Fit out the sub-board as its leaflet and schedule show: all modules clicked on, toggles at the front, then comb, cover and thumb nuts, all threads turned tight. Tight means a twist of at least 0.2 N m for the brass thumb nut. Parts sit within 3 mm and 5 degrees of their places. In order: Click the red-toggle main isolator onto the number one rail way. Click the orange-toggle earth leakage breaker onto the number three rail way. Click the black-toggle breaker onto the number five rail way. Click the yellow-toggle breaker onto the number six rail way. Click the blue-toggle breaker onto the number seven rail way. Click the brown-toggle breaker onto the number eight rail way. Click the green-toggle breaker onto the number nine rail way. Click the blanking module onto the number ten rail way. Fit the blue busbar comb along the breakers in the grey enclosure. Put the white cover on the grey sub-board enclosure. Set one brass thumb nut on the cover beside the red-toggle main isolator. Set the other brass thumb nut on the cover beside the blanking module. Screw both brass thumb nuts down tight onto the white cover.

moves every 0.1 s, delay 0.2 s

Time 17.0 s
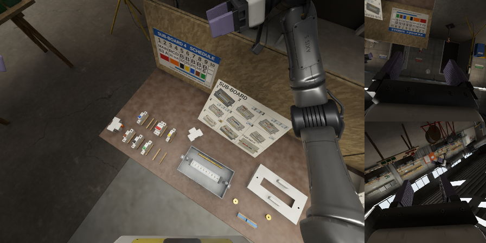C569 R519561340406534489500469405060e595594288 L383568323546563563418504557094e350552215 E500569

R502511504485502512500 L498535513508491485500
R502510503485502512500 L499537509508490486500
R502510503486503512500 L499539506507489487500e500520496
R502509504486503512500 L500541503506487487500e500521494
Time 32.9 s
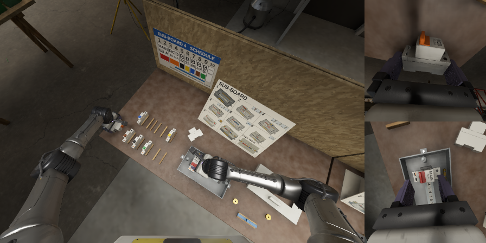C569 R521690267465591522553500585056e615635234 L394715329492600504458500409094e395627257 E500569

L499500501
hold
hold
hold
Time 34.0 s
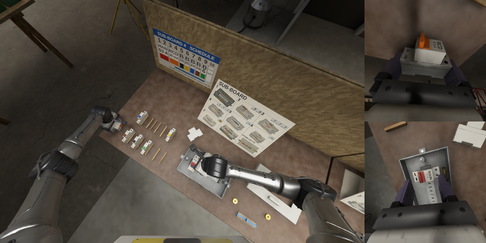C569 R521687269468593519560504580056e613636235 L394711329492600504458500409090e393626255 E500569

R498485510490516498500 L523456491504493495500
R498486509490516498500e489502512 L537470486505490493500
R498486509490515498500 L545483483507487492500
R499485510490515499500 L550490482508485491500
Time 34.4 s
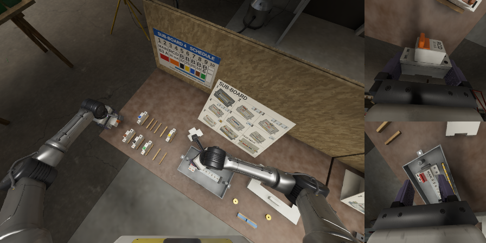C569 R520681273474596512577513562056e609637239 L399690327495600507463505407090e381620248 E500569

R498485508490515501500 L550491482508485490500
R497485508490516502500 L550491482508486490500
R497484509490516502500 L550491482509486491500
R497484510490515503500 L549491482509486491500
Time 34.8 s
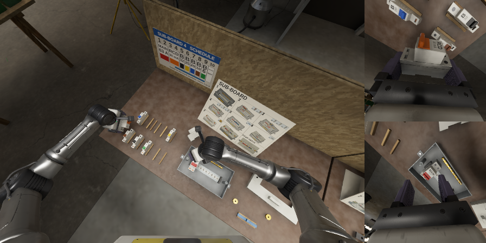C569 R519674277477597503589520541056e605638243 L419685320505598518485519403090e379623240 E500569

R497484510491515503500 L549491483508485491500
R497484510491516503500 L549492483508485491500
R497485509490516503500 L549491482509486491500e525527481
R496485509491515504500 L549491482509486491500
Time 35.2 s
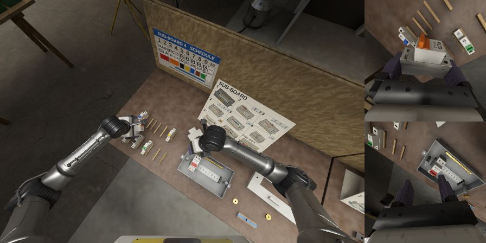C569 R518667281472596494595528515056e601639245 L440681312512594533509532406090e383631233 E500569

R496484510492515505500 L549491482508486491500
R496484511492515506500 L549491482508486491500
R496484510493516507500 L549491482509485491500
R496484509493516507500 L548491482509485491500
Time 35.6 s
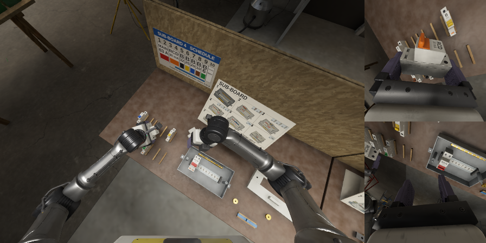C569 R517660285464593489593534489056e598640246 L461677304515587547534541415090e396642225 E500569

R496484510493515507500 L548490482509486491500
R495486511493515507500 L547490482509486491500
R493489510493515507500 L545491482508486492500
R489502505495511505500 L536493486506489493500
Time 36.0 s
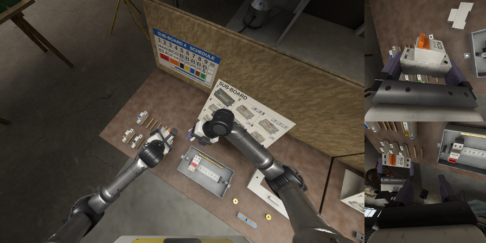C569 R515653289452587488584541464056e596641245 L482673296514578561557545431090e415653215 E500569

R485513502497506503500 L525494491505493495500
R488511500 L512496495503497498500
R496504500
L501500501
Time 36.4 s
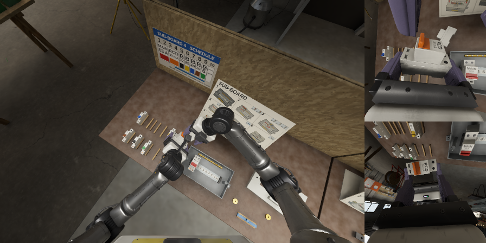C569 R510653292444582490573543447056e591644243 L497670290511570571572544446090e432657206 E500569

L500500501
hold
hold
hold
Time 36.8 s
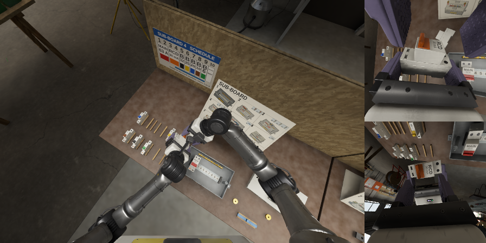C569 R509654292444582490573543447056e591644243 L499670290510569571572544447090e434657205 E500569

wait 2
R496508500500501501500
R491515499
R489517498
R490515498500500501500
R491513499
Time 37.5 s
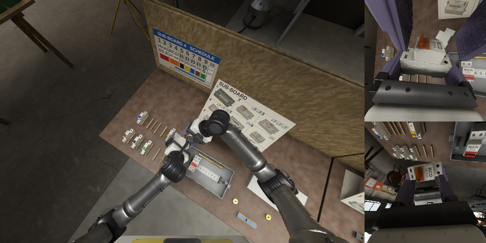C569 R508658291443582490572544446056e590645242 L499670290510569571572544447090e433657205 E500569

R492511499
R495506500 L500499500
hold
hold
